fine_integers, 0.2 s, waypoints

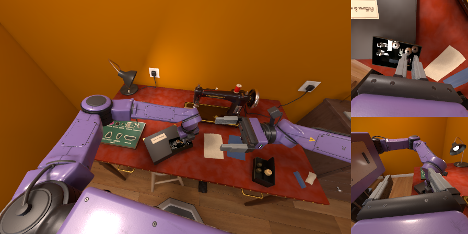R 382 -72 332, -21 97 -7, 98 22 1, 94. L 465 48 87, 7 2 -100, 56 -83 2, 17. Base. Camera 124 20 695, 61 16 -78, 26 -97 0
38186,-7196,33212,-10895,-13645,-10237,9400,46504,4795,8712,29997,9143,1059,1726,0,0,0

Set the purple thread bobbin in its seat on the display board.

38203,-7168,33247,-10895,-13651,-10240,9400,46516,4789,7999,30076,8942,1059,1726,46,0,-3
